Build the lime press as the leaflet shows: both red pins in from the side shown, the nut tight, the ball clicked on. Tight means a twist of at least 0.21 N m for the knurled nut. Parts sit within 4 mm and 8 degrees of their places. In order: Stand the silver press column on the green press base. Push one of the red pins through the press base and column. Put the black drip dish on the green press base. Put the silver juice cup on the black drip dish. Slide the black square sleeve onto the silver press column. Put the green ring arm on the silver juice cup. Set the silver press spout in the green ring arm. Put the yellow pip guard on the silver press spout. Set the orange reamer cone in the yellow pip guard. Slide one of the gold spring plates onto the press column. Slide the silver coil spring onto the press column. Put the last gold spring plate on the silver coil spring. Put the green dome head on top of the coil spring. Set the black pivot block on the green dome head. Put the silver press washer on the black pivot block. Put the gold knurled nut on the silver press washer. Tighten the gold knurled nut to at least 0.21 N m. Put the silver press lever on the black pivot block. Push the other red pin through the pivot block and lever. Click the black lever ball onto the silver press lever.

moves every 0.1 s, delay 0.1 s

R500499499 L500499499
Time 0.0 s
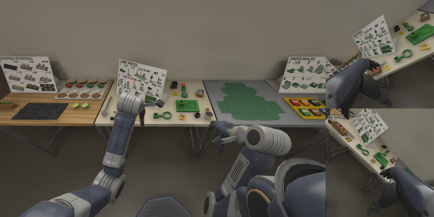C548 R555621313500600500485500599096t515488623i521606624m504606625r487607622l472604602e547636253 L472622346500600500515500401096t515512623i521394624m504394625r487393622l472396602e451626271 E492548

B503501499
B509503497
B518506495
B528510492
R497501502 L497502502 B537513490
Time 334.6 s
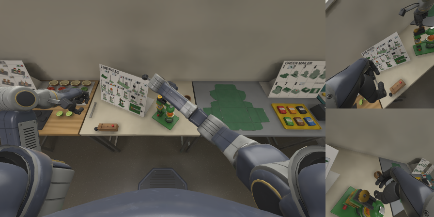C558 R506651369501600500558500581012t515532624i523560626m506558626r490540566l479539559e548613295 L410617324500600500483500402012t517472606i517434608m506457574r490459566l478461560e398614240 E500558

Rt500505500i500494500m500494500
Rt500505500i500494500m500495500
Rt500505500i500494500
Rt500505500
Rt500505500
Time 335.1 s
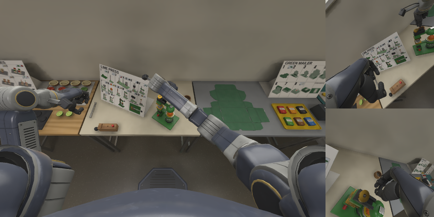C558 R506651369501600500558500581000t515539624i524552626m506551626r490540566l479539559e548613295 L410617324500600500483500402012t517472606i517434608m506457574r490459566l478461560e398614240 E500558

Rt500504499i499497499m500497499
Rt501512495i498493497m499494496r500501498l500500499
Rt502519491i497490495m499490494r500500497l500500497
R501499499500501500500t504531483i496485492m498485491l501500497
R501499499500508500500t505532483i496484492m499485491r500500497l501501497
R501499499500517501500i496484492r500500497l501501498
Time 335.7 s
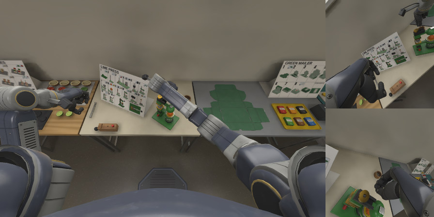C558 R506651369501600500558500581000t515544623i523550625m506548624r490540563l479539557e548612295 L410617324500600500483500402012t517472606i517434608m506457574r490459566l478461560e398614240 E500558

R500499499500521501500t504529484m498487492r500500497l500501498
R500500499500522500500r500500497l500500498
R501499499500522500500l500500498
R501499499500522500500r500501498l500501498
R501499499500521500500r500501498l500501498
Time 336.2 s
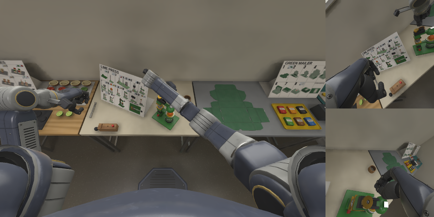C558 R506651369500600500584500554000t516546623i523550625m506548624r491540559l479540553e539607299 L410617324500600500483500402012t517472606i517434608m506457574r490459566l478461560e398614240 E500558

R501499498500520500500
R501499498500513500500r499501499l500501499
hold
R502499499500501500500r499501499
Rr500502499
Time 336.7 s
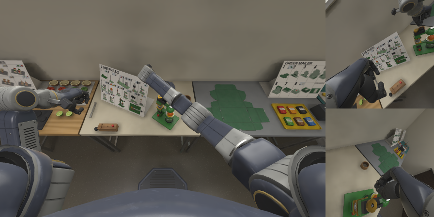C558 R506651369500600500596500529000t516546623i523550625m506548624r490541557l478542551e531601301 L410617324500600500483500402012t517472606i517434608m506457574r490459566l478461560e398614240 E500558

hold
hold
R501500499500498500500t502518490i497490495m499494495r500499502l501499501
R502500499500497500500t500497498i500506499m500510500r500497504l501497503
R503499499500497500500t499480502i501513500m501520501r500499506l501498507
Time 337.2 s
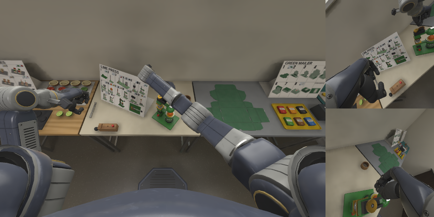C558 R506651369500600500595500530000t516546622i523551625m506549624r490542557l479541552e531601301 L410617324500600500483500402012t517472606i517434608m506457574r490459566l478461560e398614240 E500558

R503499500500495500500t499478503i501515501m500518502r500499508l500499504
R503500500501482500500i500514501m500513502l500500502
R502499500501468500500r500499503l500500502
R502500499500461500500r500500501e536522487
R501499499500462500500
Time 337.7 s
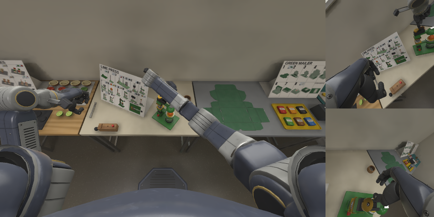C558 R507651370500600500579500561030t515524625i523569626m506569626r490540566l479540558e539607298 L410617324500600500483500402012t517472606i517434608m506457574r490459566l478461560e398614240 E500558

R500499498500475501500l500500501
hold
R500500499500499500500
hold
Rt500506500i500496500m500496500
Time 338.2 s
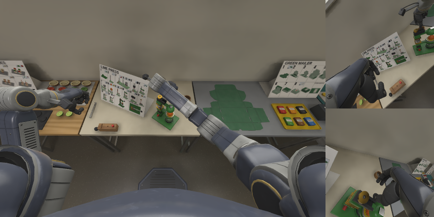C558 R506652370500600500558500582031t515523625i523570626m506569626r490540566l478540559e548613295 L409617324500600500483500402012t517472606i517434608m506457574r490459566l478461560e398615240 E500558

R502499499t500507500i500494500m500494500
Rt500507500m500494500
Rt500506500i500494500m500494500
Rt500506500i500494500m500494500
Rt500506500i500494500m500494500
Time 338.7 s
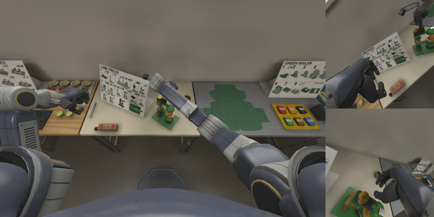C558 R506652370500600500558500581015t515532625i523562626m506562626r490540566l478540559e548613295 L410617324500600500483500402012t517472606i517434608m506457574r490459566l478461560e398615240 E500558

Rt500506500i500494500m500494500
Rt500506500i500494500m500494500
Rt500506499i500494499m500494499
Rt500505499i500497499m500497499
Rt501515495i499493498m499494497r500500499l501500499
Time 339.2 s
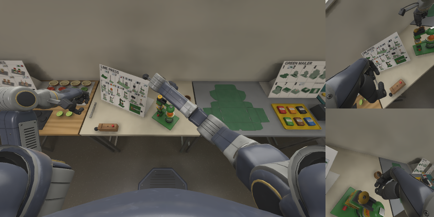C558 R506652370500600500558500581000t515541625i524553625m506552625r490540566l478540559e548613295 L410617324500600500483500402012t517472606i517434608m506457574r490459566l478461560e398615240 E500558

Rt503525489i497489496m499489494r500500497l501500497
Rt505533482i496484493m499485491
Ri496484492m499485491r500500497
Rr500500497l500500498
R501499499500501500500t505528484l500500498
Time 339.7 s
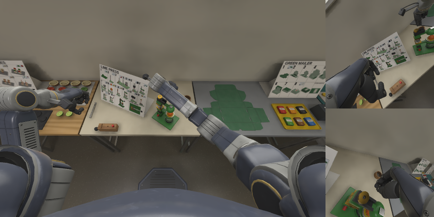C558 R506652370500600500558500581000t514548622i523552625m505549624r490540562l479540556e548613295 L410617324500600500483500402012t517472606i517434608m506457574r490459566l478461560e398615240 E500558

R501499499500508500500r500500497l500501498
R501499499500517500500m500487492r500500497l500501498
R501499498500521500500l500501498
R501500498500522500500r500501498l500501498
R502499499500522500500r500501498l500501498
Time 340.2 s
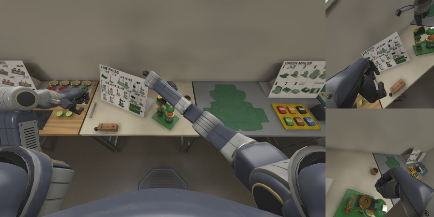C558 R506652370500600500577500564000t515548622i522552625m506549624r490540558l479541553e543610297 L410617324500600500483500402012t517472606i517434608m506457574r490459566l478461560e398615240 E500558

R502499499500521500500
R501499498500521500500r499501499
R501499498500521500500
R501499498500514500500r499502499
hold
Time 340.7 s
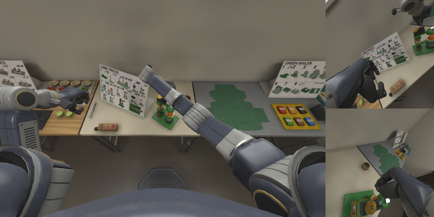C558 R507652370500600500595500530000t515548622i522553625m506549624r490542556l478542551e532602301 L410617324500600500483500402012t517472606i517434608m506457574r490459566l478461560e398615240 E500558

hold
hold
hold
R502499499500498500500
R501499499500497500500t503518490i499490495m499493495r500499502l500499501
